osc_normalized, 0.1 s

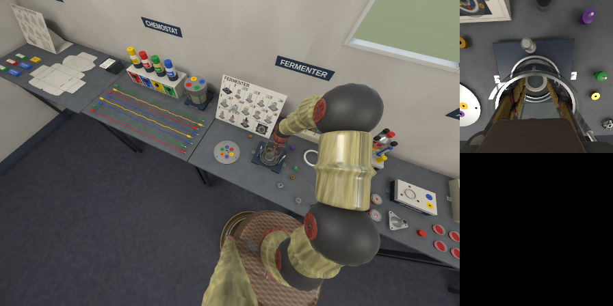R 515 149 838, 0 -1 -100, -4 -100 1, 51. Base. Camera 35 218 1721, 40 17 -90, 40 -92 0

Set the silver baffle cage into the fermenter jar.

[0.000, 0.000, 0.000, 0.000, 0.000, 0.000, 0.34, 0.000, 0.000, 0.000]
